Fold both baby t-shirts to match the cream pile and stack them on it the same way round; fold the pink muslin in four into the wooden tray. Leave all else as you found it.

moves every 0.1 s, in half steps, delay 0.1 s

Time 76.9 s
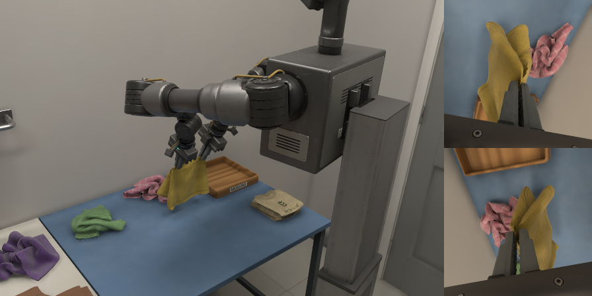C524 R483684631464590523559541431006e547603659 L460684611481590539437459566003e443594537

R483518489502508501500 L474520493502508501500
R488518494501506503500 L483520498
R496526500 L491524500
R499530502 L498530504e506514505
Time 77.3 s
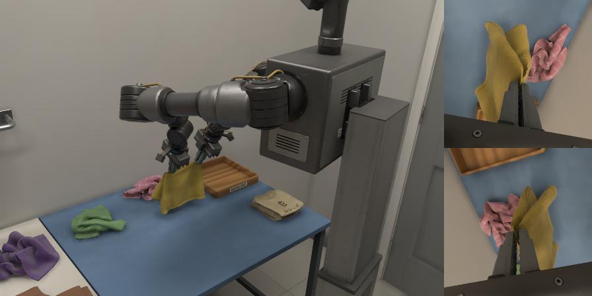C524 R480689629464590525556542429006e545606655 L456688610482590540440458568003e442597533

R499534502500500500500 L500534504499502502500
R498532499 L500534500
R505528494 L504528493
R512522486 L510522485
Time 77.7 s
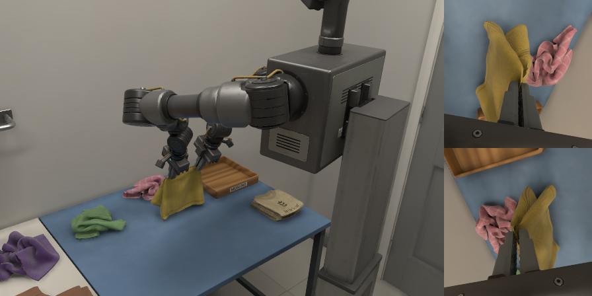C524 R480695629464590525556542428006e545610654 L456695610482590540441458569003e444600534

R522518475e499510493 L520516474
R529514465 L529514465
R533512458 L535512459
R536514456 L536514456
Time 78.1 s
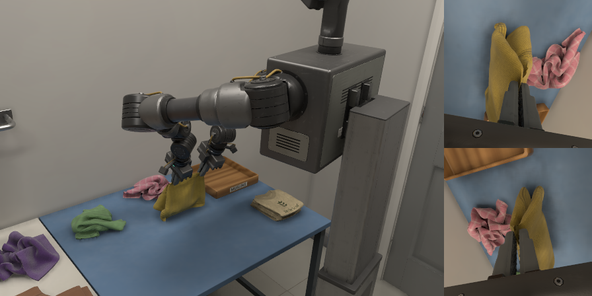C524 R485698623464590525556542428006e545613652 L461698604482590540440458568003e443603531

R535514458 L536516456
R535516459 L535518459e497514485
R530518464 L532518465e497514487
R528522467 L528520467500500500500e501518489
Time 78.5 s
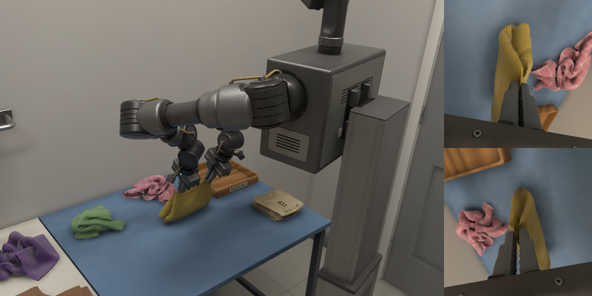C524 R492702615464590525556542429006e545618649 L468702596482590540441458568003e442606528

R526524471502500501500 L527524469502500501500e501524485
R525526470 L525526470e503524486
R525526470504500502500 L524526472504500502500
R524526472 L522526471504500502500
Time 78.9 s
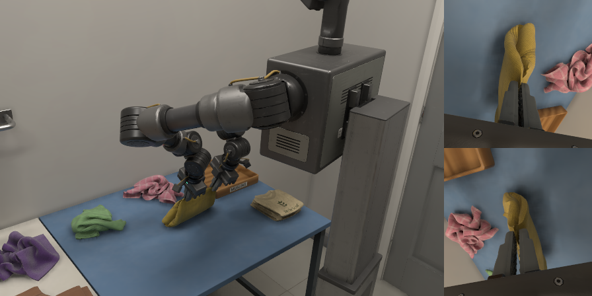C524 R497707609463589526555544429006e545623645 L473707590481589541441456568003e443611525

R524528472504500502500 L524528472503500504500
R524530472503500504500 L524530472503500504500
R524530472503500504500e501526476 L523528473504500502500
R524530474e501524476 L524528472504500502500
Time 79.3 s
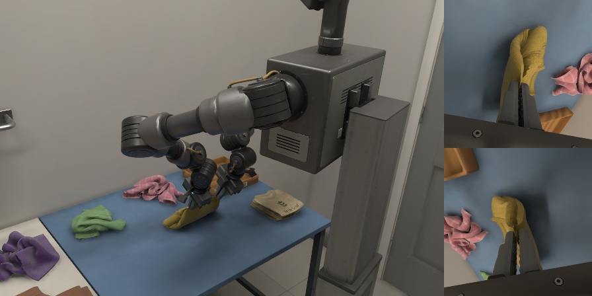C524 R502713603461588528554546430006e546629641 L478712584479588543442454567003e444617522

R524530472502500501500e502526474 L525530470
R525530470502500501500e505528473 L525532470
R525534468502500501500 L525534470502500501500e513534480
R527534469503500504500 L525536468504500502500e514542469
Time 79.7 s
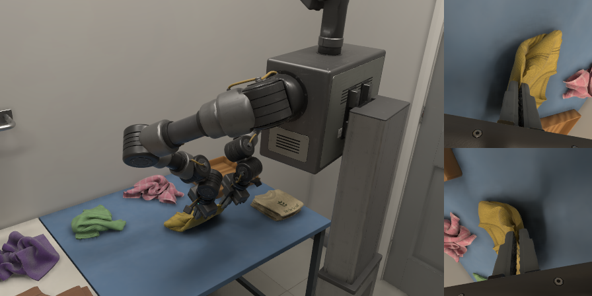C524 R506719598461587529554547431006e546634636 L483719578479587544442453566003e446623518

R528536467 L526536466e516546461
R525536468 L525534468504500502500e518544464
R524532472502502501500 L524532472e519540467
R522530475 L522532475e519538472
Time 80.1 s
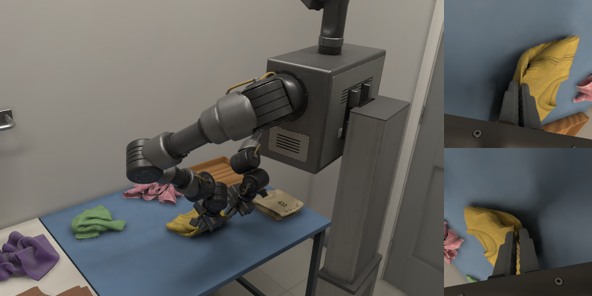C524 R511726591460586530553549431006e548640630 L488726572478586545442451565003e449632511

R518524478 L519524481502500501500e516530477
R514518487 L513518484e513522484
R508510493
R502504496 L502504496
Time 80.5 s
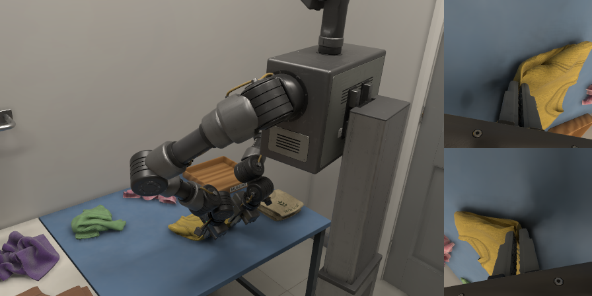C524 R514730588459586531553550431006e548642627 L490730568477586546442450565003e452636507

hold
hold
hold
R501498498502498501518 L502500501500500500521e503506495
L503500499e504508488
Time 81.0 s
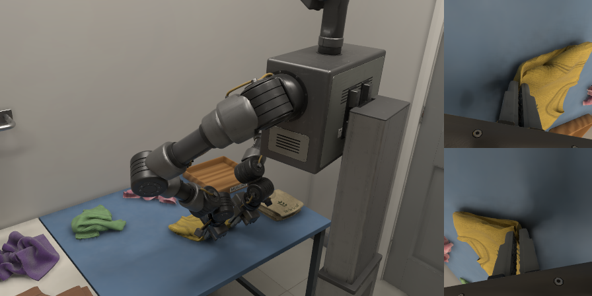C524 R514730588459586531553550431006e548642627 L490730569477586546442450565003e452637507

R502498496 L504498497e506510485
R502498496 L504496497e506508485
R505496494498500499500 L505494496e503506486
R506492492496500498500 L506492492498500499500e499502488
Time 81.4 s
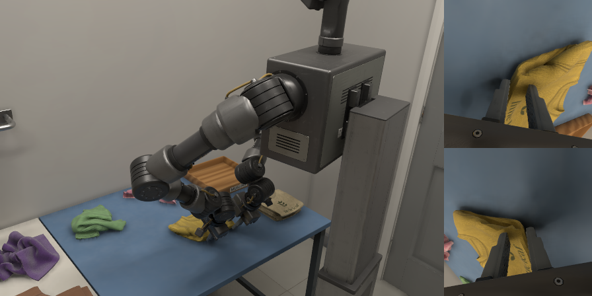C524 R515729587459586531553550432024e549643626 L491729568477586546442450565024e453638504

R511486488495500497500 L510486489496500495500e496498487
R511482488493500496500 L513482489495500493500
R510482489491500495500 L510482489493502492500
R505482494491498495500 L508482493493502492500
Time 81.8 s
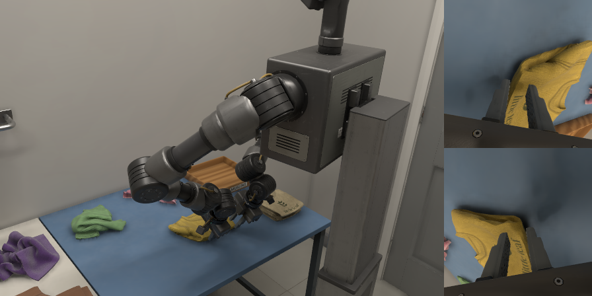C524 R517726585461588527554545429024e551644628 L493726566481588543441455567024e452637501

R500484500489498494500 L500484500491502491500
R494484508489498494512 L496484507492502489512
R485484517488500494500 L486484518492502489500
R480484521486498493500 L482484527490502488500
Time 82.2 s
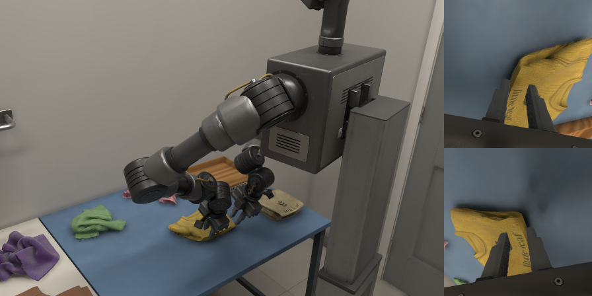C524 R516723586464591519557538427025e551640633 L492723567488591538439462570032e450636500

R474482529484498492500 L476484533489502486500
R469484534484498492500 L474484536489502486500
R466486536486498493500 L471486539489502486500
R466488536485498494500 L470488541489502487500
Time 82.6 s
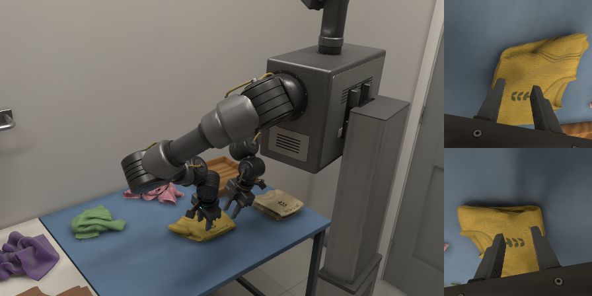C524 R510720592469595509560527424036e551633643 L487720574497595532437473573036e448632506

R466490536485498494500 L471490539490502488500
R466492536485498494500 L471492539490500488500
R466498534488498494500e500474522 L471498539492502489500
R466502536489498494500 L468502540492502489500
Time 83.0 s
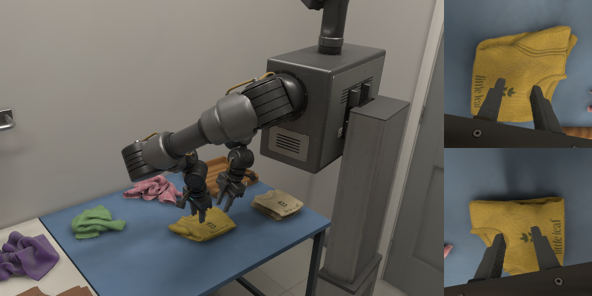C524 R503718599473596500561517423036e553628649 L481718582505597526436484575036e448628514

R463506537489498494500 L468508540492502489500
R462508539489498494500 L465510542493500492500
R460510542489498494500 L464512544493502492500
R461512541489498494500 L465512542493502492500
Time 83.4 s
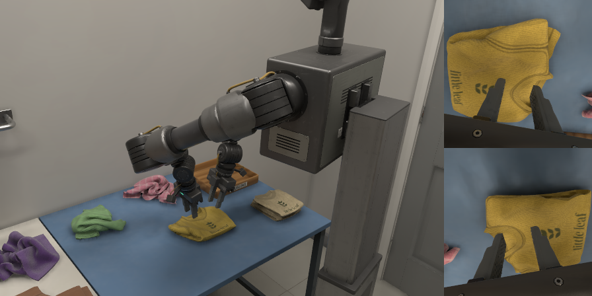C524 R495720607477597492563508423036e552625651 L475721590512597520436492576036e450626523

R465512538491498495500 L467512542493500492500
R469512534493500496500 L470512536495500493500
R473510526493500496500 L475510530496502495500
R478508520495500497500 L480506521497502496500
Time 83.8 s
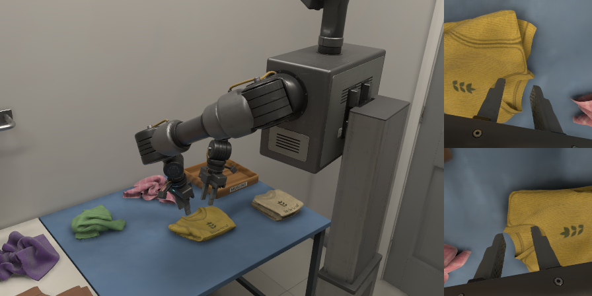C524 R488723614481597486564502423036e549624649 L468723598518597516436499577036e454625533

L491504513498500499500
R498500504
L500500500
hold
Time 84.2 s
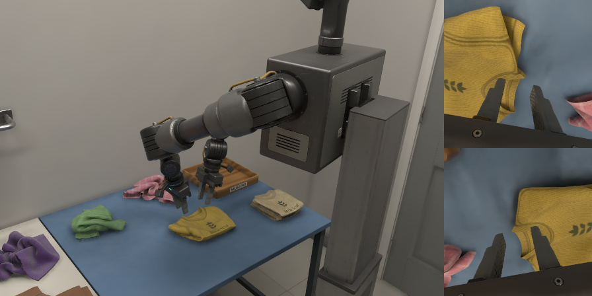C524 R487723616481597485564501423036e549624648 L467723599518597515436500577036e456625536

hold
R498508499 L500506500
R498514499 L500512500501500498500
R498522499 L500520500
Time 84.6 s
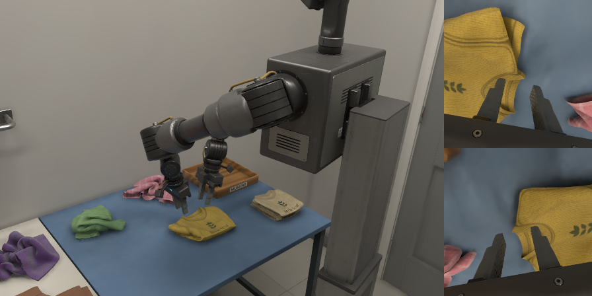C524 R487724616481597485564501423036e548625647 L467725599518597516436500577036e457625536

R497524501497500501500 L499522502
R496526500 L502526501
R496524500 L501526503501500498500
R496524498 L499524502
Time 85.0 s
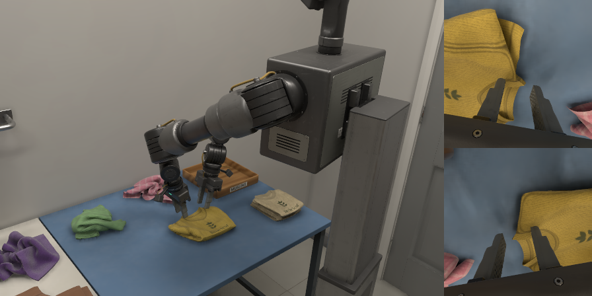C524 R486729616481597484564500423036e548628644 L467729600519597516436500577036e460628538

R499522497499502502500 L499522502
R498516499 L500516500
R498510499 L501512498
hold
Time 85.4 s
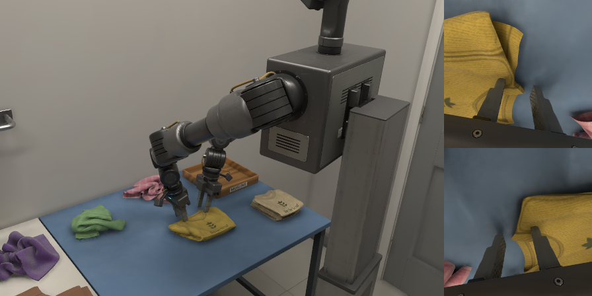C524 R486733615480597484563500423036e548630642 L467733600520597516436500577036e462630540

R501502498500500500495 L501502498501500498495
R503502499 L501500498
R504502497500500500494 L502500496500500500490
R505502496 L504500497
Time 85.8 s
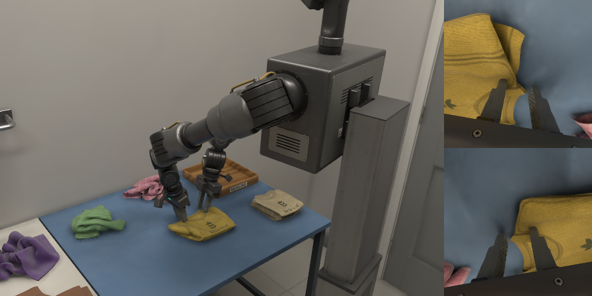C524 R486733615480597483563500423026e548630642 L467733599520597516436500577026e462630539

R505500496500500500495 L505500496500500500494
R505500496 L505500496
R505500496500500500493 L503500495500500500495
R503502495500500500495e497496501 L503500495
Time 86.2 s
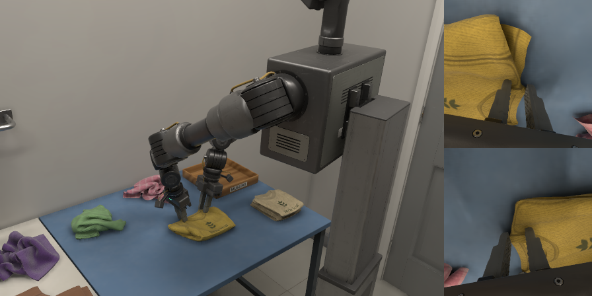C524 R487733614480597483563500423014e549630643 L468733599520597516436500577015e461630538

R503502495500500500493 L505500494500500500493
R505500494 L505500494
R506500492500500500494 L506500492500500500495
R505502494 L505500494
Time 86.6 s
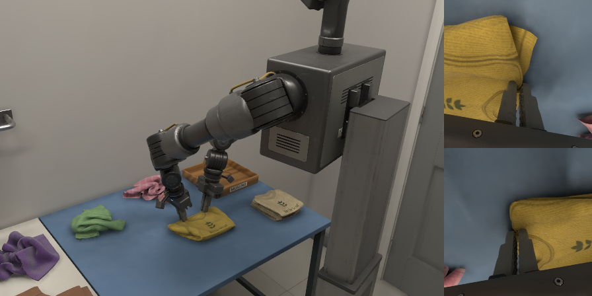C524 R488733613480597483563500423004e549630643 L469733597520597516436500577002e460630536

R505502496 L505502496
hold
hold
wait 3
R501494498 L501494498
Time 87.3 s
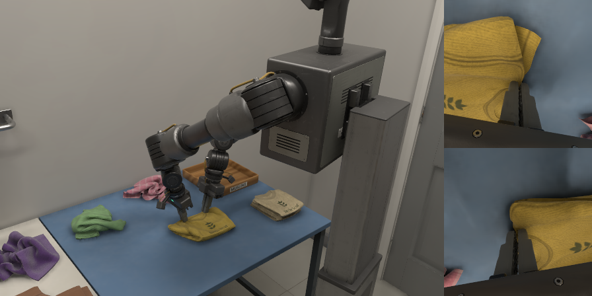C524 R488733612480597483563500423004e549630644 L470733597520597516436500577002e460631535

R502488496 L502486496
R503480495502498501495 L503480495e481486488
R504476493 L505476494e480484487
R508470488502500501500 L510470489501500503500
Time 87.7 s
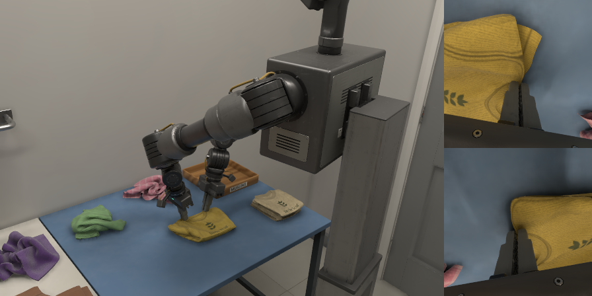C524 R489730611480597484564501423002e549629646 L470730596520597517436500577002e457628533

R513466484 L514466482503500504500
R521460477505500503500 L519460476504500505500
R525456470506500505500 L524456472507500504500
R528452467508502506500 L528452467509500505500
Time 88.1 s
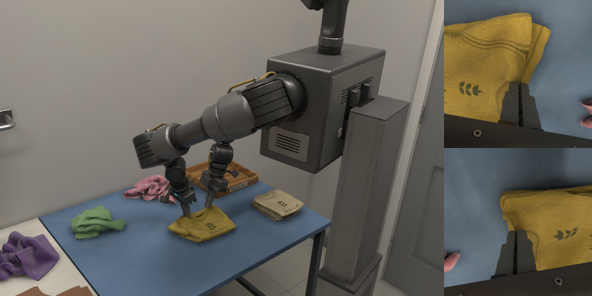C524 R492722607478597487564504423002e552626650 L474722592517597519436496577002e451626525

R529452465508502506500 L530452464508498506500
R528454467508502506500e499484511 L529454465508498506500
R526458466506500505500 L527458469506498505500
R523466473506500505500 L523466473504500505500
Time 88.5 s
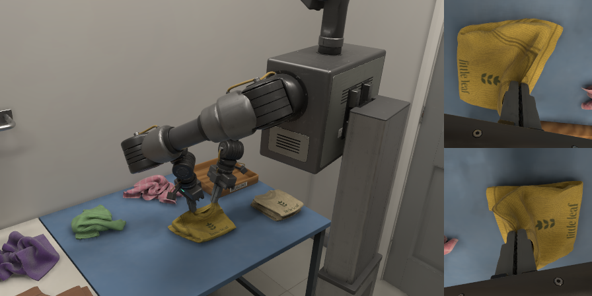C524 R498713600473596492562511423002e552623652 L479713585512596525435489575002e446624515

R517476480505500503500 L517476480505500503500
R510486489 L508486488504500502500
R503494495
L500500500
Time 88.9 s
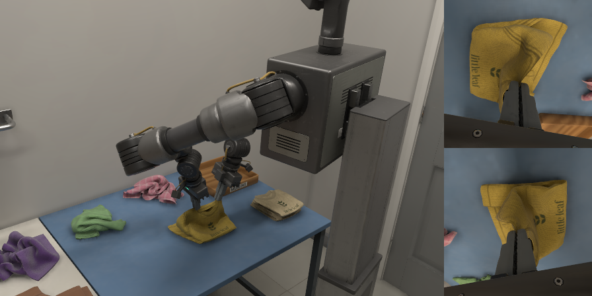C524 R500709597472596494562514423002e551623652 L482709582511596527436486575002e444624512

hold
hold
hold
hold
R509488491501500503500 L510488489
